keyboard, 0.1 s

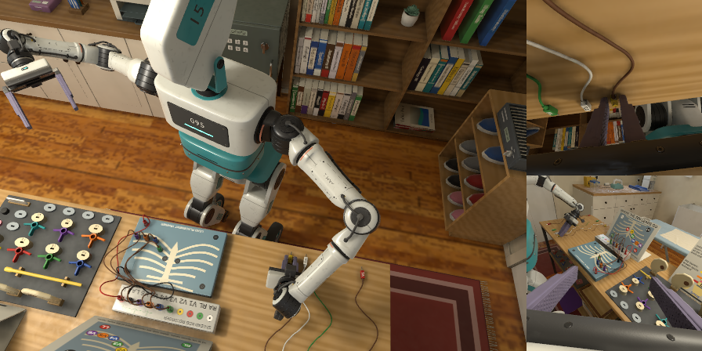R -630 793 711, 50 44 -74, -83 0 -56, 128. L 117 1128 373, 13 72 68, -98 0 19, 20. Base. Camera 1145, 2 84 53, 100 -2 0

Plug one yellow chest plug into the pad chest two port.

L> s1 x20
